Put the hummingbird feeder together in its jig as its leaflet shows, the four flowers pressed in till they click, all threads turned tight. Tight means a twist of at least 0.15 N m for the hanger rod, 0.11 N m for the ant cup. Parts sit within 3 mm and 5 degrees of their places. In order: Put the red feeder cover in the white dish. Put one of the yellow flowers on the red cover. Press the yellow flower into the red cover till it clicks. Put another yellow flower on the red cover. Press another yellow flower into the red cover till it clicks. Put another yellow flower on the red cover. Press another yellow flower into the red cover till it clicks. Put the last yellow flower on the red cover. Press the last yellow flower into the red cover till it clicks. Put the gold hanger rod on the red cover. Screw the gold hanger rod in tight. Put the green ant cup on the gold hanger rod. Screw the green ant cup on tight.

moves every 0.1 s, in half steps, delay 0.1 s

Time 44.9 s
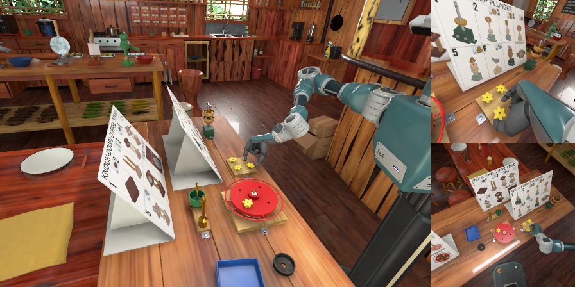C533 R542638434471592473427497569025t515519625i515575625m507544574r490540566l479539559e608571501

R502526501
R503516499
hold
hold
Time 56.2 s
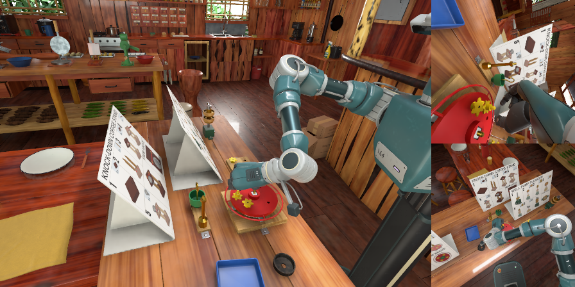C533 R523624381491576564401500485012t515528625i515565626m506544574r490540566l478539559e560547428

R500524500
R503516499
hold
hold
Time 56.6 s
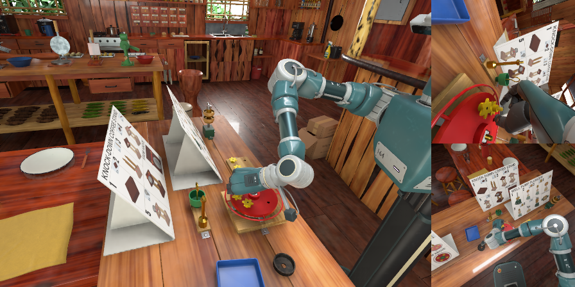C533 R523629382491577564401500485012t515528625i515565626m506544574r490540566l478539559e559550427

Rt500504500i500496500
Rt500506500i500494500
Rt500506500i500493500
Rt500505500i501494500
Rt500503499i501496499
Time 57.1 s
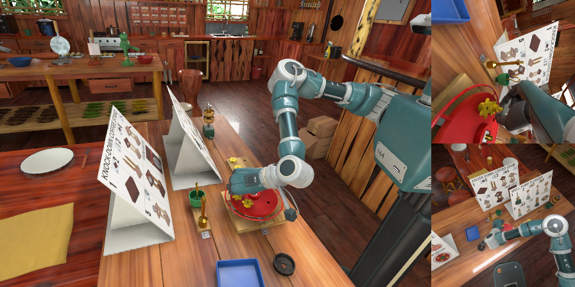C533 R523629382491577564401500485004t515533625i516560626m506544574r490540566l478539559e559550427

Rt500508498i501492498m500500498r500500498l501501498
Rt500501499i500498499m500499500r499500500l501500500
Rt500504499i500495499m500500499r500500499l500500499
Rm500500497r500500498l500500498
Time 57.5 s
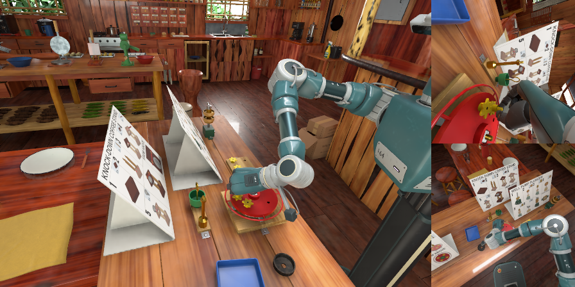C533 R523629382491577564401500485000t515536624i516556625m506543574r490540565l479539559e559550427

Rm500500497r500500497
Rm500500497r500500497l501500497
Rm500500497r500501498l500501498
Rr500501498
Rt500503499i500497499m500500499
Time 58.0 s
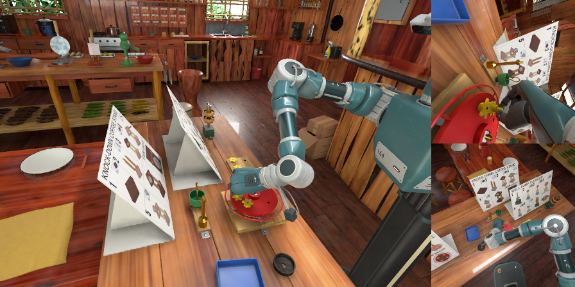C533 R523629382491577564401500485000t515536624i516555625m506544569r490541562l479540555e559550427

Rt500501500i500499500m500500501r500499500l500499500
Rt500499500i500501500r500499501
Rt500499500i500501500l501499501
Rt500498500i500502500m500500501
Rt500497500i500503500
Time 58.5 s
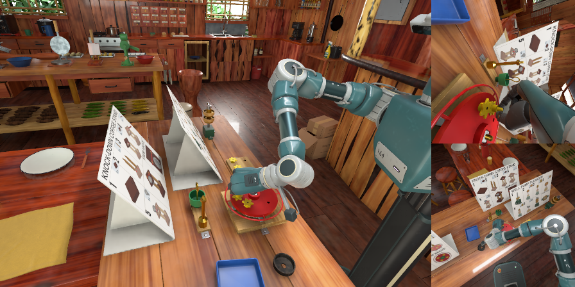C533 R523629382491577564401500485000t515535624i516556625m506544570r490540562l479539556e559550427

Rt500495500i499508500m500500501r500500501
Rt500497500m500500502r500500502l500500502
Ri499505500m500500502
Rm500500502r500500502
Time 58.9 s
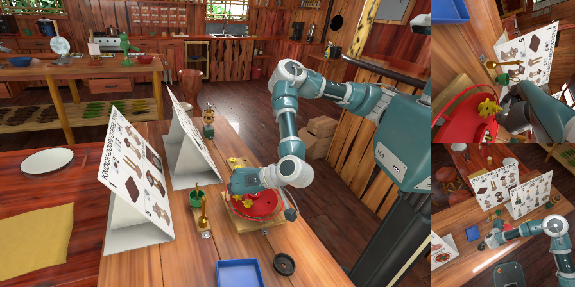C533 R523629382491577564401500485007t515531624i516562625m506544572r490540563l479539557e559550427

Rm500500502r500500502l500500502
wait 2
R502500494r500500501
R503502492
hold
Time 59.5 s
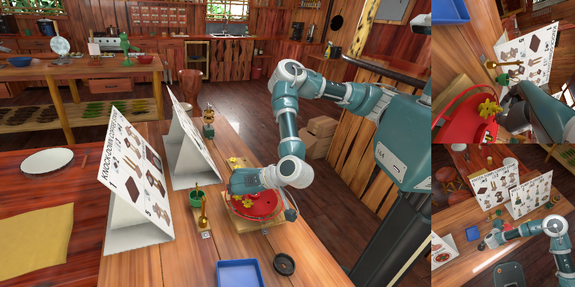C533 R523629381491577564401500485008t515531624i515563625m506544574r490540566l478539559e559550427

hold
Rt500502500i500497500
Rt500504500i501495500
Rt500504500
Rt500504500i500496500
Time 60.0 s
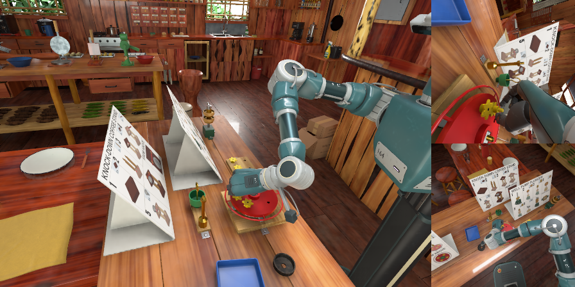C533 R523629381491577564401500485005t515532624i516561626m506544574r490540566l478539559e559550427

Rt500502499i500497499
Rt501505498i501494498m500500498r500501498l501500498
Rt501503499i501496499m500500497r500500497
Rm500500497l501500497
